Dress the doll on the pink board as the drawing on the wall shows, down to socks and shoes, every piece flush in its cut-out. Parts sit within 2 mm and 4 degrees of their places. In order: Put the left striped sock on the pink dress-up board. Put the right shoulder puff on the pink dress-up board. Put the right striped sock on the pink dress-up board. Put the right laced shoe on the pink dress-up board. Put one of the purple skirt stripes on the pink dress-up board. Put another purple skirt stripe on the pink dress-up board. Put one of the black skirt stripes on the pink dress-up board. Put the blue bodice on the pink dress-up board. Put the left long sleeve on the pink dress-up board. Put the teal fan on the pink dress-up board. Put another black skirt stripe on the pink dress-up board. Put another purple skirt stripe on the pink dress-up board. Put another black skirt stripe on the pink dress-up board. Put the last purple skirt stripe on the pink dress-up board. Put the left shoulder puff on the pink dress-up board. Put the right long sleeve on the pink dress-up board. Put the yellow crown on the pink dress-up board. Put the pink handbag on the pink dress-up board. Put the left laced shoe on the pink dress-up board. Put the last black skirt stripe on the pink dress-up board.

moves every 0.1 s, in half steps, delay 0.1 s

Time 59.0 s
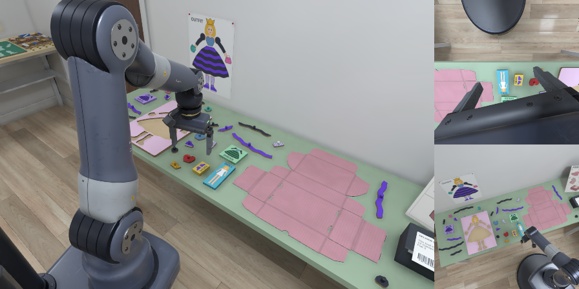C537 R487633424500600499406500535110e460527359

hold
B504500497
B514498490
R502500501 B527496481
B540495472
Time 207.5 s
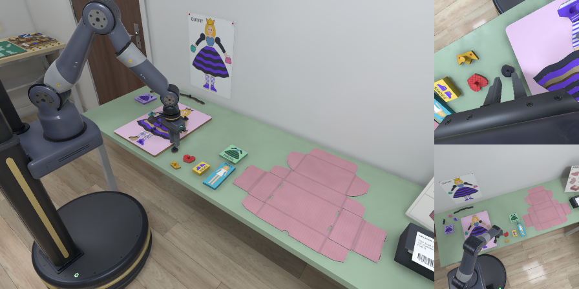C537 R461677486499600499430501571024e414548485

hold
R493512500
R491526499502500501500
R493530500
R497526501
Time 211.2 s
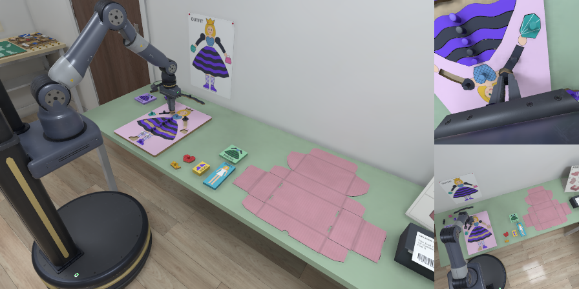C537 R448680563499600498421501561010e406558528

hold
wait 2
R498502496
R496504492
R496504495
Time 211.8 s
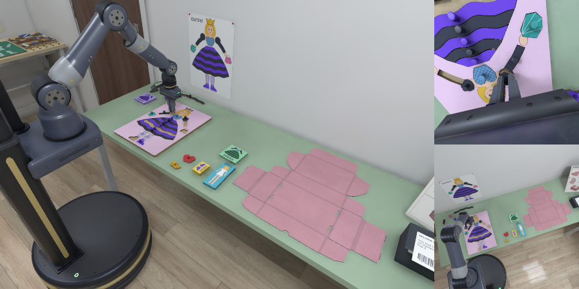C537 R448681562500600499421500561010e406558528

R499504497
R500506500
R500508500
R498508499
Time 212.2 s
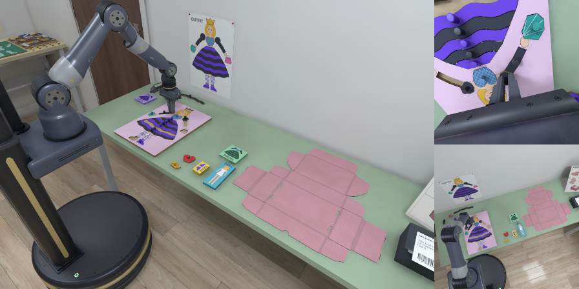C537 R448682562500600499421500561010e406558528

R499508497
hold
hold
R498500499502500501514
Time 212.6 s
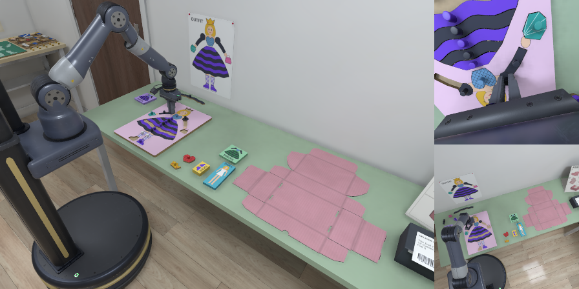C537 R448684562499600499421500561010e407559528

hold
hold
hold
hold
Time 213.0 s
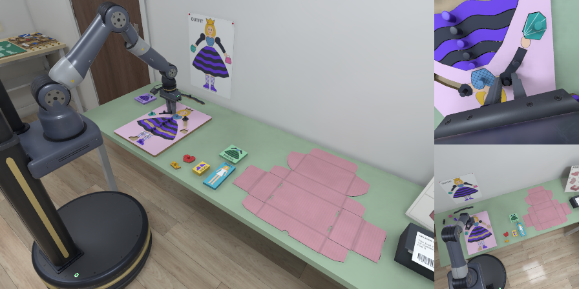C537 R447684562499600499421500561024e407559528

hold
R497476501501502498500
R495456507501504498500
R485450526500512500500
R473460547499524502500
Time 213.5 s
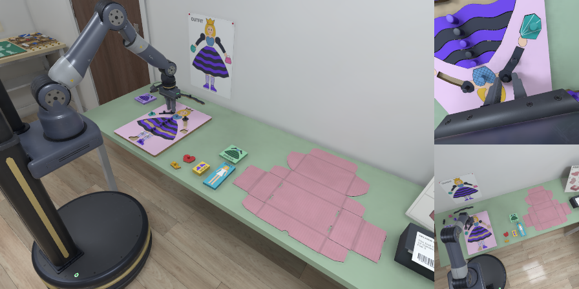C537 R447678563500600500422500563024e403555528

R462472566500534500500
R455482579500540500500
R450490587500542500500
R449496588500544500500
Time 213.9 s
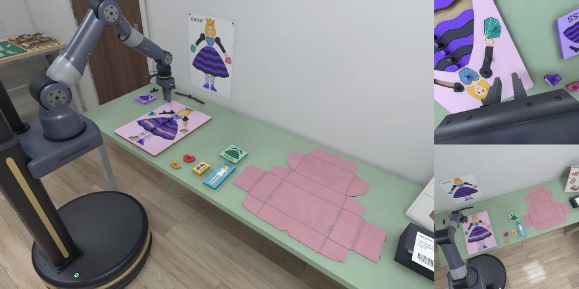C537 R438673579500600499441501581024e397556535

R449498588500546500500
R451500588500544500500
R450500590502544501500
R449498588503544499500
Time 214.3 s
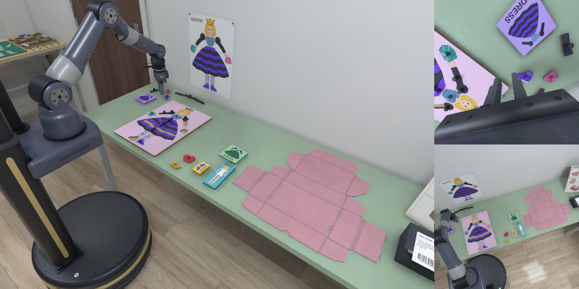C537 R428673599500600498472502596024e391562545

R452498584501544498500
R454500580500542500500
R459504574502538501500
R463508564502532501500
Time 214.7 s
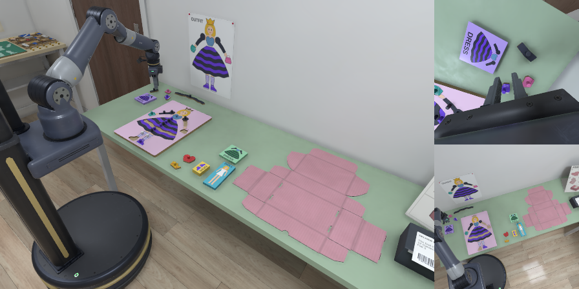C537 R418673618500600498503502600024e386571554

R471518548502526501500
R480526532501518498500
R489518516
R498504503502502501500
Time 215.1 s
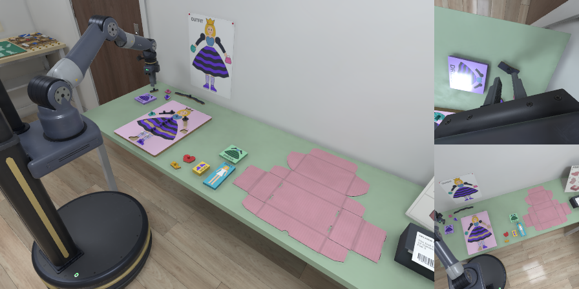C537 R412677628500600498520501598024e383579559

hold
hold
hold
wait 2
R502496497
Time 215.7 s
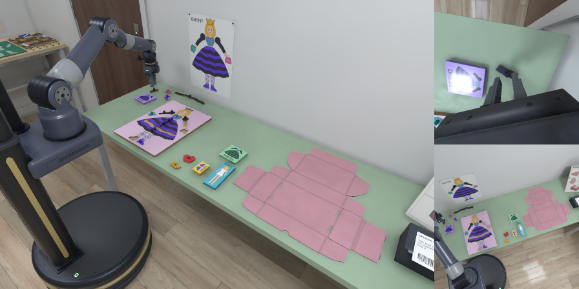C537 R412678628500600499521501598024e384579559

hold
hold
hold
R500512500
R500526500
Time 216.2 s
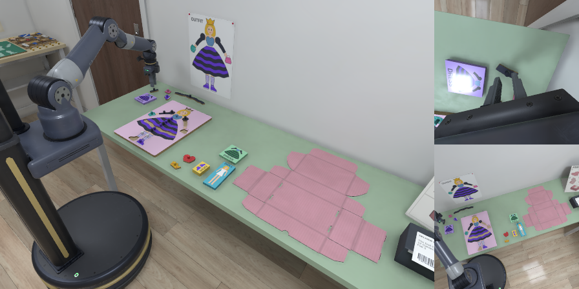C537 R412678628500600499521501598024e384579559

R500530500
R498524499
R499518497
R499510497
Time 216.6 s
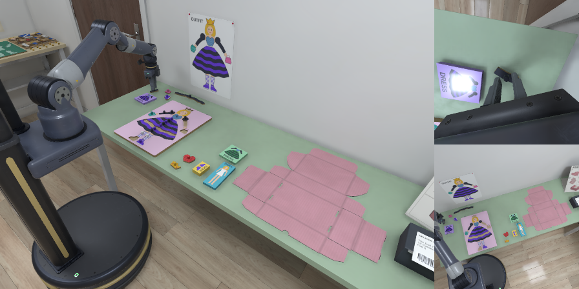C537 R412684628500600499521501598024e384583561

hold
hold
R501498498500500500476
hold
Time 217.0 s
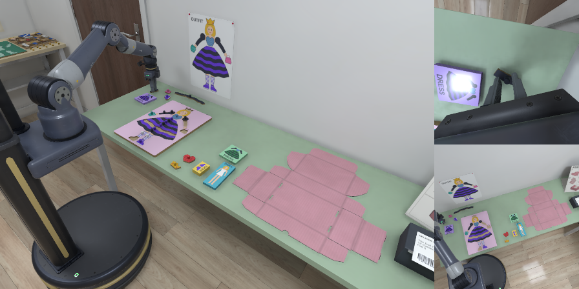C537 R412685628500600499521501598024e384583561

hold
hold
hold
hold
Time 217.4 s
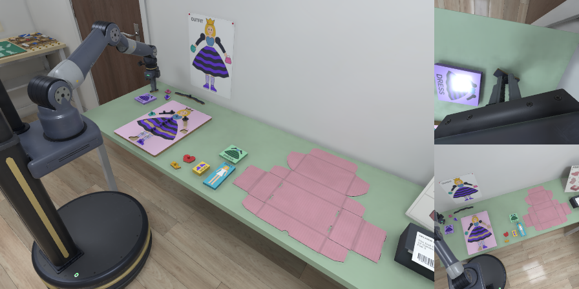C537 R412685628500600499521501598010e384583561

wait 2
R501474496
R504452491500498500500
R517444473500490500500
R531450448500484500500
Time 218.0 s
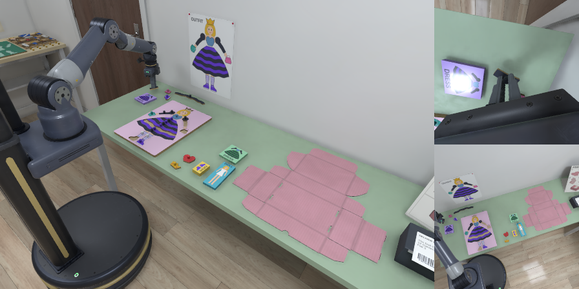C537 R414677625500600499517501598010e384577558

R544460429500476500500
R552474414500470500500
R556488408498468499500
R559494404498466499500
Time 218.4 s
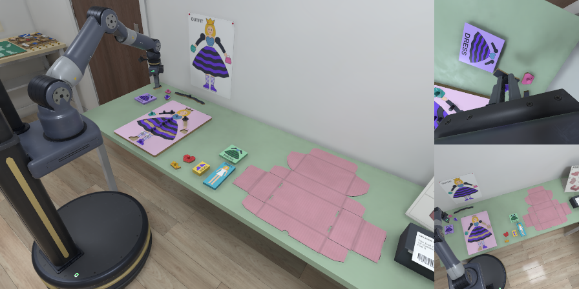C537 R424671608500600499497501600010e389565548

R559498404500466500500
R558498406500468500500
R559498404498466499500
R556498408498466499500
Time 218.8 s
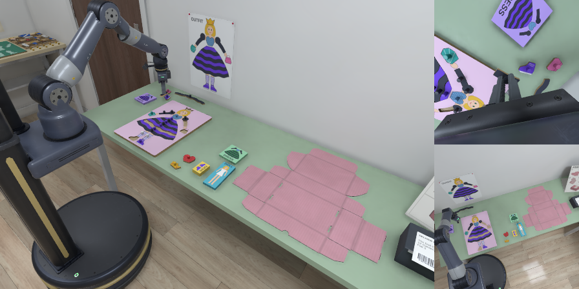C537 R437671588500600499471501596010e396558537

R558498406500466500500
R558498406500468500500
R556500405498468499500
R558498406498466499500
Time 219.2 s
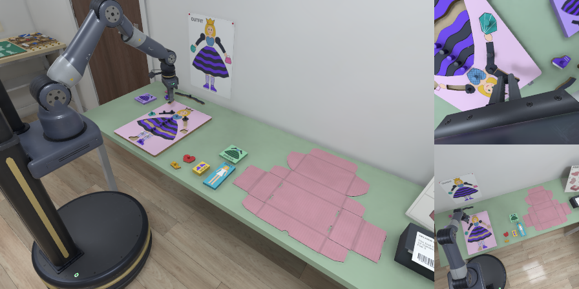C537 R449671567500600499448501586010e403554527

R556498408500466500500
R555500409500468500500
R552504414498470499500
R547510425498472499500
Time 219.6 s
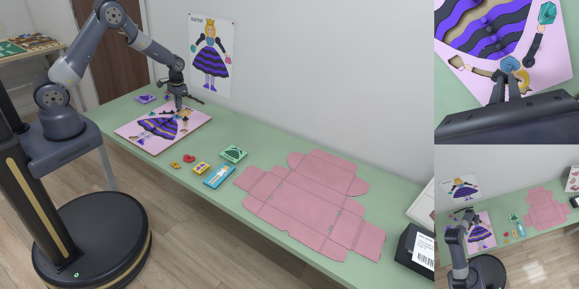C537 R461672547500600499429500570010e410553517

R537520440500478500500
R527530453500484500500
R514536473498492499500
R504534491
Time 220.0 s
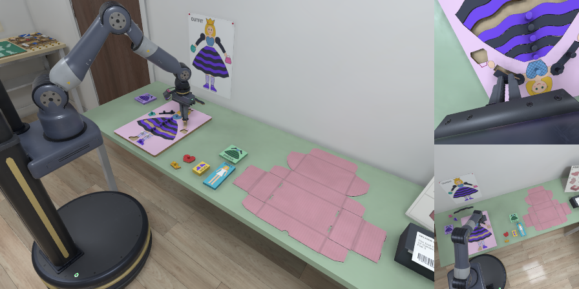C537 R468678537500600499421500561010e415557513

R498520499
hold
R498500499
hold
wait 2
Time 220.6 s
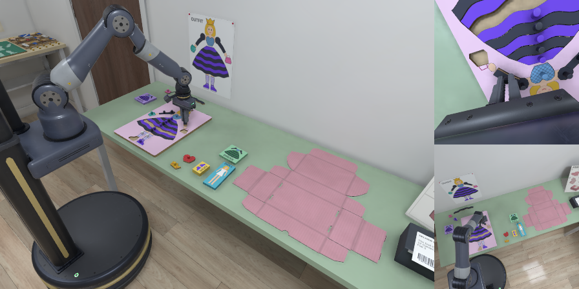C537 R468681537500600499421501561010e417559513

hold
R497498501
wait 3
R500502500502498501500
hold
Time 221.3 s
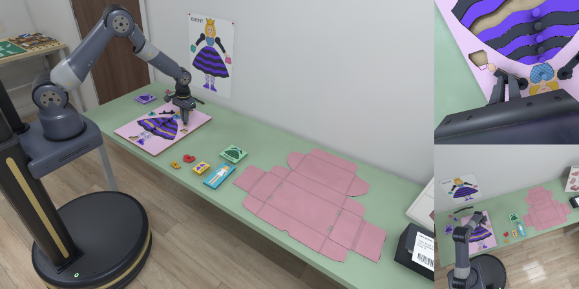C537 R467681537500600499420500561010e417559513

R500502500
R500502500
R498506499
R498508499
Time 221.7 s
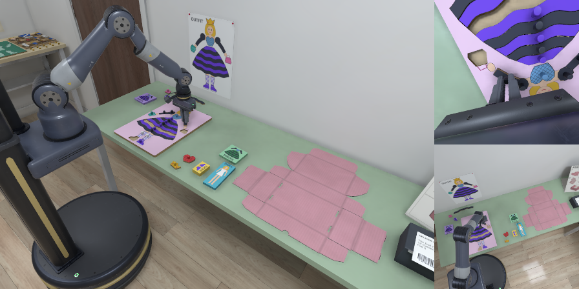C537 R468682538499600499420500560010e417560514

R498508499
R500508500
hold
hold
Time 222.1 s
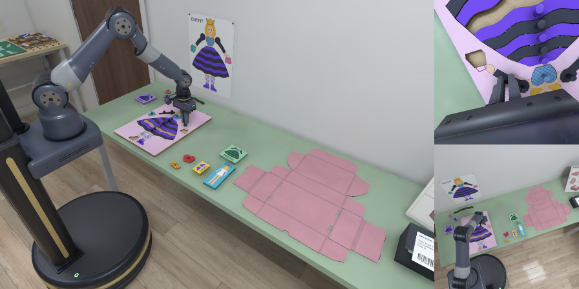C537 R468684538499600499420500560010e418561514

hold
hold
R498500499500500500514
hold
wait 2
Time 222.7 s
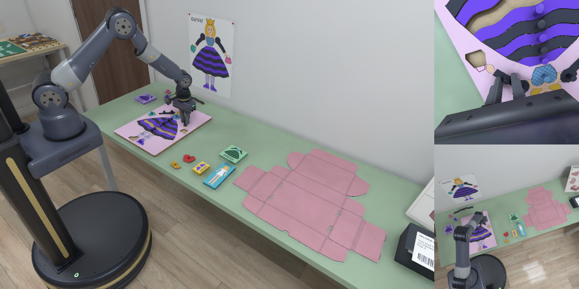C537 R467684538499600499420500560024e418561514

hold
hold
R499476494
R498456489
R498452467500502500500
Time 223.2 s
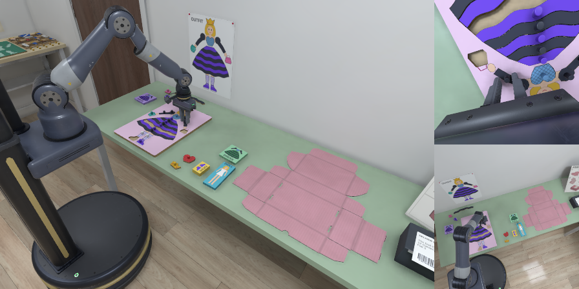C537 R467679537499600499420500560024e416558513

R497458442500504500500
R495470419500504500500
R494482406500506500500
R496490397500506500500
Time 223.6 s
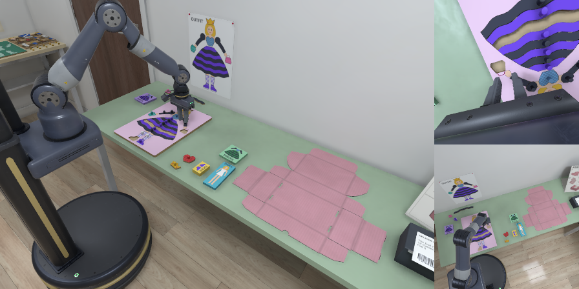C537 R467673521499600500423500563024e413551503

R495496395500506500500
R496500393498506499500
R495500395498506499500
R494500396499506502500
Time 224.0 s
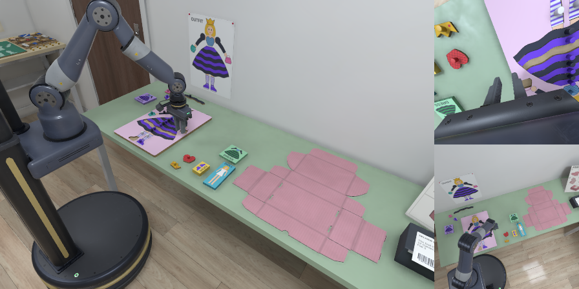C537 R465672498500600500425500567024e413548490

R495498395500506500500
R496498397498506499500
R495500402498506499500
R495504412497506501500
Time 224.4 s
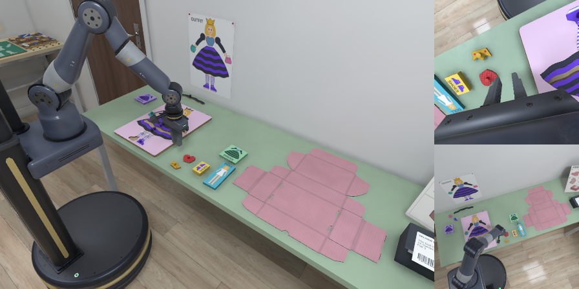C537 R464672475500600500428500570024e413547479

R496510422
R498520440498504499500
R497526459
R498518479
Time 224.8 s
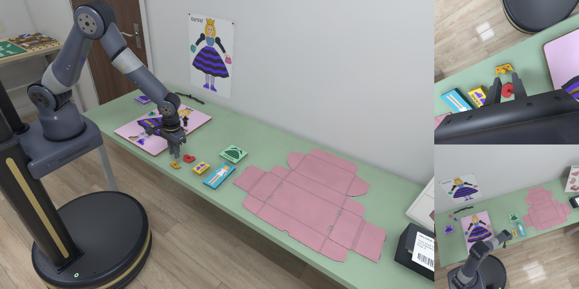C537 R464676462500600499431500572024e414549471

R499506494
hold
hold
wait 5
R499514502502500501500
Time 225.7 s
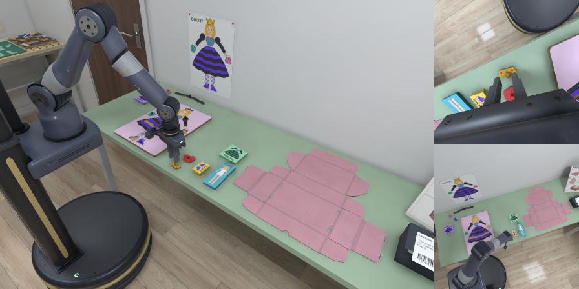C537 R464677461500600499431501572024e415550471

R501528503
R502532501
R500528500
R498520499
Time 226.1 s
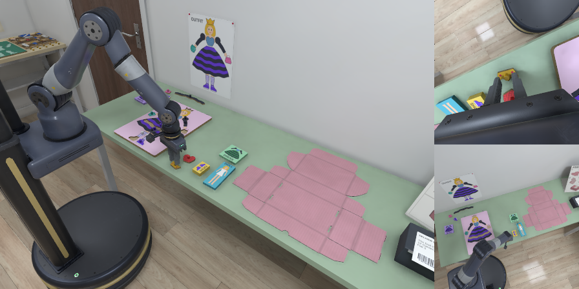C537 R464683462499600500431500572024e419554470

R500510500
hold
hold
R497498501500500500476
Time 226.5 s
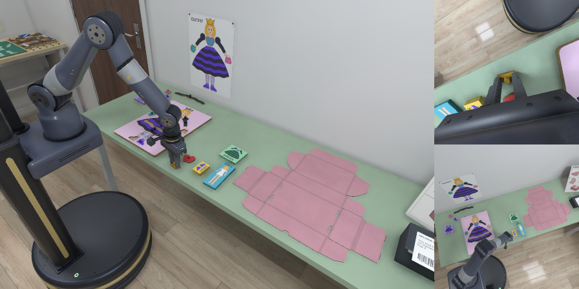C537 R464685461499600500431500572024e420555470

hold
hold
hold
hold
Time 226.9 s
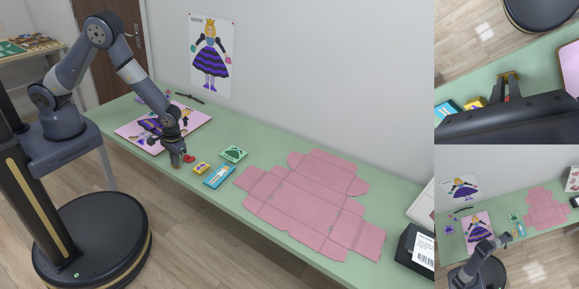C537 R464685462499600500431500572010e419555470

hold
R499478502
R498456506
R499448526
R501452552500498500500
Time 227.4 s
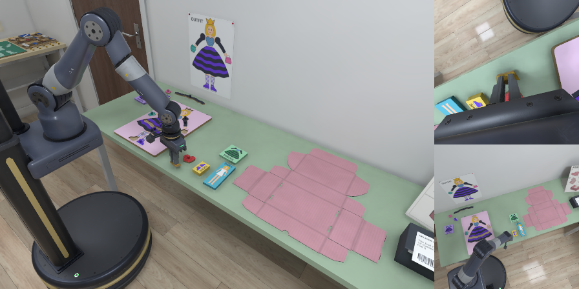C537 R464679463499600500431500572010e415550472

R502462574500496500500
R503472590500496500500
R504484600500496500500
R503492604502496501500
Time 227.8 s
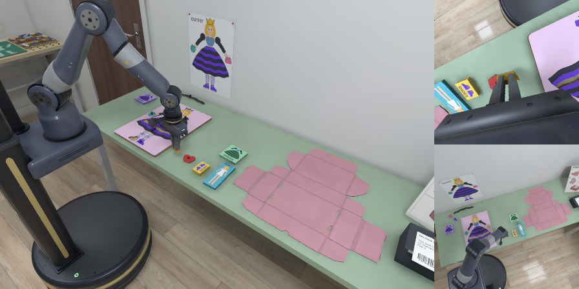C537 R465672480500600499429500570010e412546483

R503498602502496501500
R503500604500496500500
R502500606501496498500
R503498604503496499500
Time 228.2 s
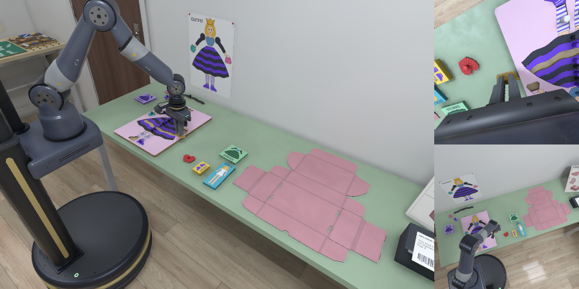C537 R466671502499600499427500568010e413548495

R503498602502496501500
R502500603500496500500
R503500602501496498500
R503498602501496498500
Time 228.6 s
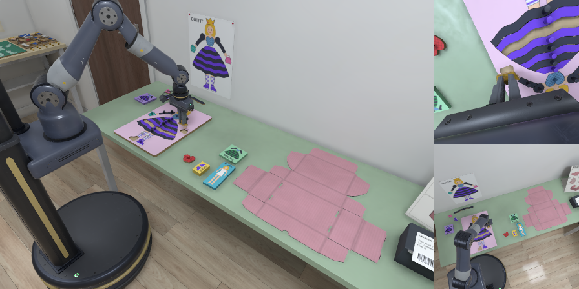C537 R467671525499600499425500566010e413552507

R503498602502496501500
R503500604502496501500
R504500600500496500500
R503500597501496498500
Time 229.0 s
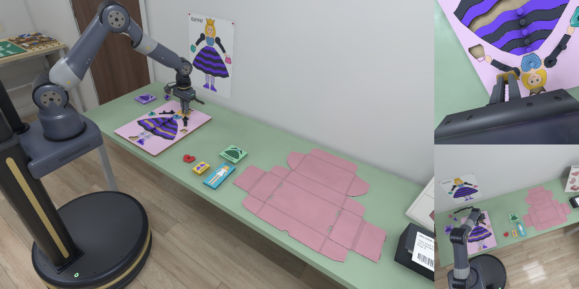C537 R468671547499600499423500564010e413558518

R502504589501496498500
R501512576502496501500
R501522562
R503530546500498500500
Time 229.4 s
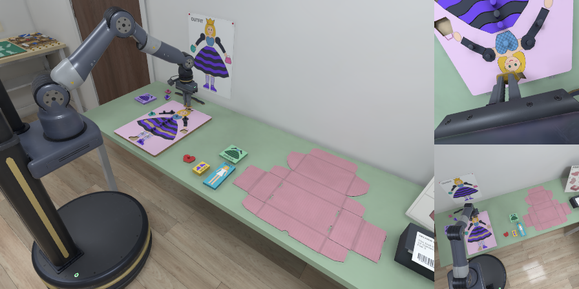C537 R469673566499600499421500561010e414566527

R500534524
R498534506
R499518497
R499504497
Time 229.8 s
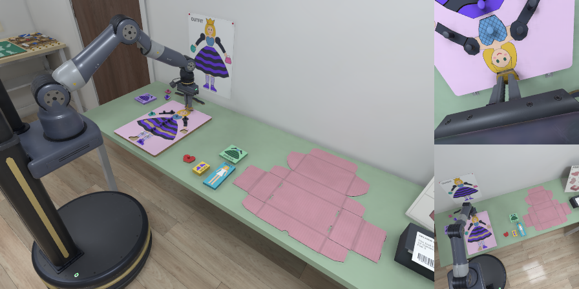C537 R469681571499600498421500561010e415571530

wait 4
R499498497
hold
hold
hold
R498500499
R500502500
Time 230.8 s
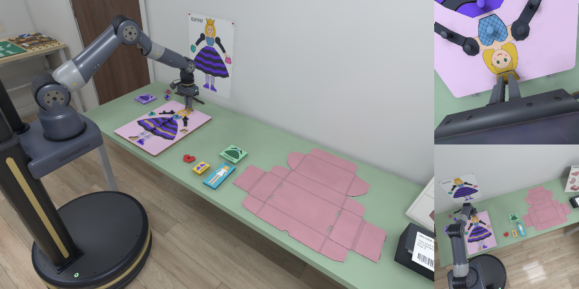C537 R469681570499600499421500561010e415571530

R500504500
R498504499
R498504499501500498500
R498508499
